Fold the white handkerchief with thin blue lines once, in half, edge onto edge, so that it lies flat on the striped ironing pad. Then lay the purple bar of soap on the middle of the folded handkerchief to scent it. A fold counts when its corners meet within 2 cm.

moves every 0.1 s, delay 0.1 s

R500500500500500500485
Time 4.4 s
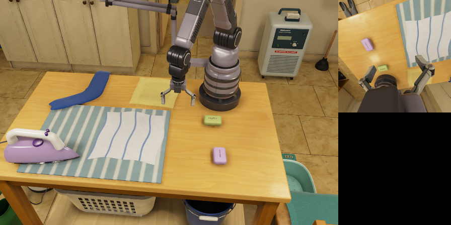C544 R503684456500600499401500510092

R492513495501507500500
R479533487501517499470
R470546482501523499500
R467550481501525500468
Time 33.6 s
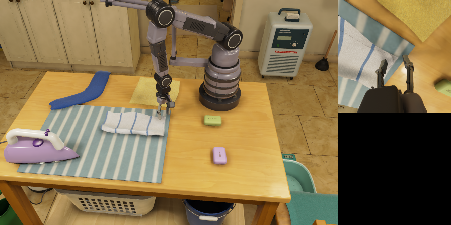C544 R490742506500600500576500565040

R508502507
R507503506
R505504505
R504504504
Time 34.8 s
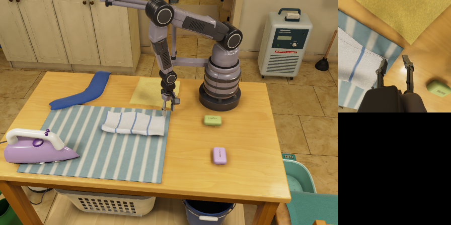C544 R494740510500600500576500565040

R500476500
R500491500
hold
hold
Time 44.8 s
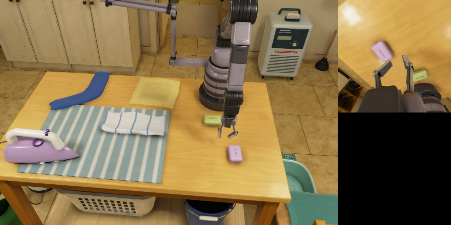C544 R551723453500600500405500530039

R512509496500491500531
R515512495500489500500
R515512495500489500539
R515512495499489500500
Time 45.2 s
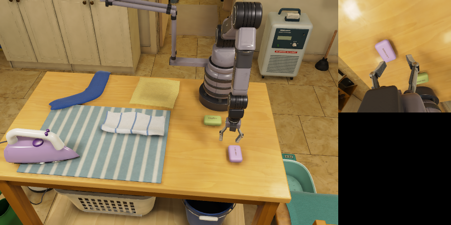C544 R556727451500600501402500519062

R514511495499490500500
R509507497500494500500
hold
hold
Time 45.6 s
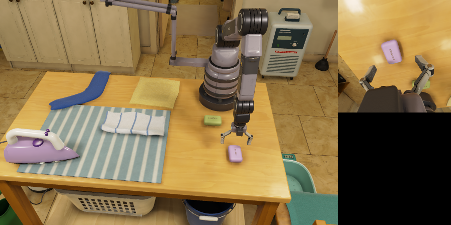C544 R560730449500600500400500507091

hold
R503512499500498500488
R506525499500496500487
R505527500
R503523500
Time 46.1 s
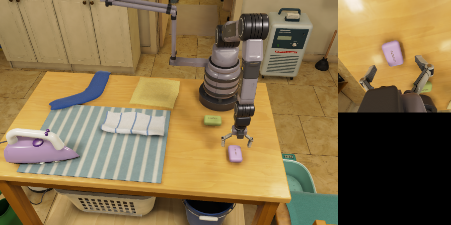C544 R562735449500600500400500504088

R501520500
R500518500
R500511500
R500504500
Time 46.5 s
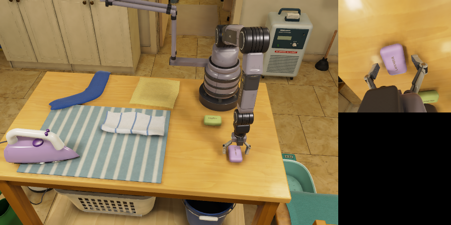C544 R562744449500600500400500504078

hold
R500500500500499500465
hold
hold
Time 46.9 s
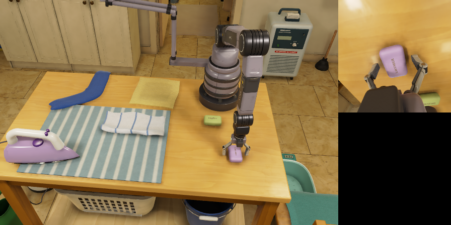C544 R562745449500600500400500503076

hold
hold
hold
hold
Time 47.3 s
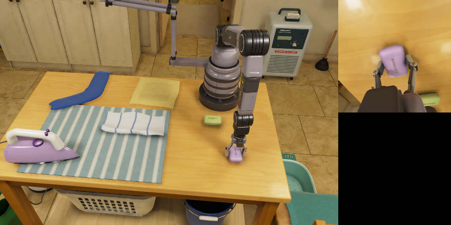C544 R562745449500600500400500503052

hold
hold
hold
R499473500499506500500
R496448501498511500500
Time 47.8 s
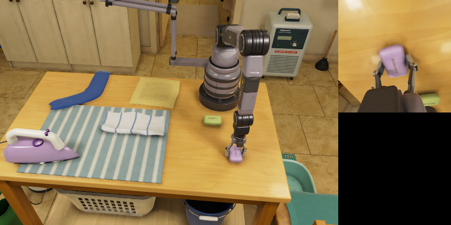C544 R562744449500600500400500504051

R483443507500516500500
R467454515502521500500
R453472520504524500500
R445489523505525500500
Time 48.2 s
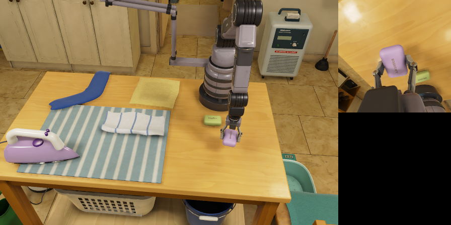C544 R552723453500600500405500530051

R441497525506526500500
R440498525505526500500
R440499525504525501500
R440499525503524501500
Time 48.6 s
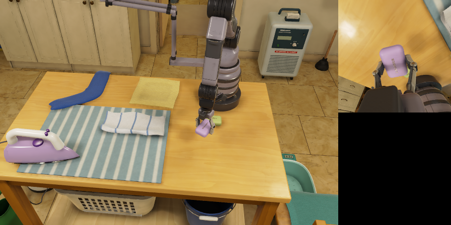C544 R528721464502600507422497563051

R440499525503524501500
R440499525502524501500
R440499525501524502500
R440499525500523503500
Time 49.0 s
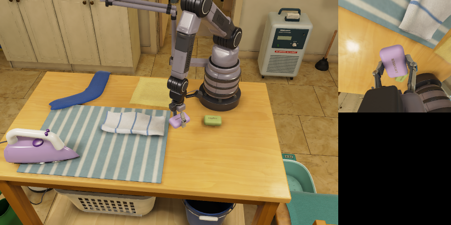C544 R502720475505599509449494586051

R440500526499523503500
R440500526498523504500
R440500526498522505500
R442502525497521505500
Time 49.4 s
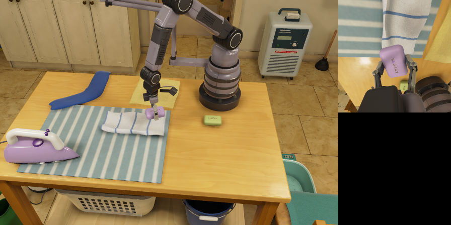C544 R477720486503600506482494598051

R447514523497519504500
R455527520497515503500
R471537512498510501500
R487540505498505500500
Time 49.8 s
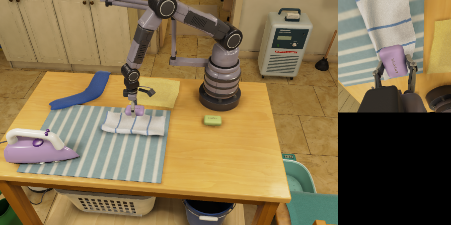C544 R456728496499600502507498600051

R497535501
R500526500499500500500
R501514500
hold
